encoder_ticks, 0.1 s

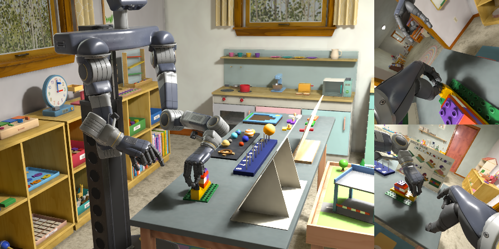R joints 12 11 39 110 50 -106 -45, 395 -291 912, 12 38 -92, 92 30 25, 54, tips 15 0 125, 15 94 125, 6 44 74, -10 40 66, -21 39 59. L joints -38 36 22 59 34 -80 -86, 472 -136 807, 8 -21 -97, 17 97 -19, 7, tips 15 -37 123, 23 -59 124, 6 -59 124, -10 -43 56, -22 -42 51. Torso joints 590. Base. Camera 1317 -1365 1444, -56 79 -27, 82 57 -3
2190,2168,2489,3297,2622,838,1537,54,15,0,125,15,94,125,6,44,74,-10,40,66,-21,39,59,1619,2455,2302,2720,2434,1139,1066,7,15,-37,123,23,-59,124,6,-59,124,-10,-43,56,-22,-42,51,590,0,0,2048

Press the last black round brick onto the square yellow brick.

2190,2168,2489,3296,2622,838,1537,54,16,-1,125,15,94,125,6,44,73,-10,40,66,-21,40,59,1619,2496,2272,2684,2368,1121,1126,0,15,-53,117,22,-50,121,5,-51,120,-11,-43,56,-22,-42,51,590,0,0,2048
